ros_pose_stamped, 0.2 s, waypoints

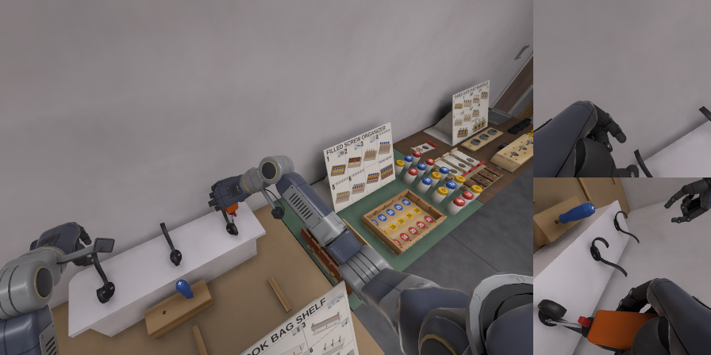R 571 15 1151, 55 13 -82, -26 96 -2, 35, tips 2 21 123, 22 69 125, 5 72 124, -13 64 121, -26 66 109. L 438 340 1216, 24 9 -97, -91 -33 -25, 18, tips 15 -23 125, 15 -70 125, 6 -43 74, -10 -40 66, -21 -40 59. Base. Camera 112 -15 1708, 69 -14 -71, -20 -98 0
right_pose: {position: {x: 0.5713, y: 0.0145, z: 1.1508}, orientation: {x: -0.130, y: 0.946, z: 0.029, w: 0.295}}
right_gripper: {position: 0.0350}
right_thumb: {thumb_x: 0.0017, thumb_y: 0.0205, thumb_z: 0.1228}
right_index: {index_x: 0.0222, index_y: 0.0690, index_z: 0.1246}
right_middle: {middle_x: 0.0051, middle_y: 0.0720, middle_z: 0.1243}
right_ring: {ring_x: -0.0127, ring_y: 0.0637, ring_z: 0.1212}
right_little: {little_x: -0.0264, little_y: 0.0665, little_z: 0.1090}
left_pose: {position: {x: 0.4380, y: 0.3399, z: 1.2156}, orientation: {x: -0.813, y: 0.568, z: -0.071, w: 0.107}}
left_gripper: {position: 0.0185}
left_thumb: {thumb_x: 0.0152, thumb_y: -0.0231, thumb_z: 0.1246}
left_index: {index_x: 0.0153, index_y: -0.0701, index_z: 0.1253}
left_middle: {middle_x: 0.0061, middle_y: -0.0430, middle_z: 0.0736}
left_ring: {ring_x: -0.0102, ring_y: -0.0399, ring_z: 0.0656}
left_little: {little_x: -0.0213, little_y: -0.0395, little_z: 0.0593}
base: {forward: 0.0000, left: 0.0000, turn_left: 0.000}

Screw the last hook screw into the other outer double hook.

right_pose: {position: {x: 0.5709, y: 0.0137, z: 1.1457}, orientation: {x: -0.129, y: 0.948, z: 0.027, w: 0.291}}
right_gripper: {position: 0.0201}
right_thumb: {thumb_x: 0.0183, thumb_y: 0.0576, thumb_z: 0.1107}
right_index: {index_x: 0.0204, index_y: 0.0465, index_z: 0.1168}
right_middle: {middle_x: 0.0049, middle_y: 0.0583, middle_z: 0.1199}
right_ring: {ring_x: -0.0127, ring_y: 0.0650, ring_z: 0.1217}
right_little: {little_x: -0.0261, little_y: 0.0668, little_z: 0.1090}
left_pose: {position: {x: 0.4384, y: 0.3400, z: 1.2154}, orientation: {x: -0.813, y: 0.568, z: -0.071, w: 0.107}}
left_gripper: {position: 0.0187}
left_thumb: {thumb_x: 0.0154, thumb_y: -0.0227, thumb_z: 0.1241}
left_index: {index_x: 0.0149, index_y: -0.0698, index_z: 0.1255}
left_middle: {middle_x: 0.0061, middle_y: -0.0432, middle_z: 0.0739}
left_ring: {ring_x: -0.0102, ring_y: -0.0398, ring_z: 0.0656}
left_little: {little_x: -0.0209, little_y: -0.0396, little_z: 0.0593}
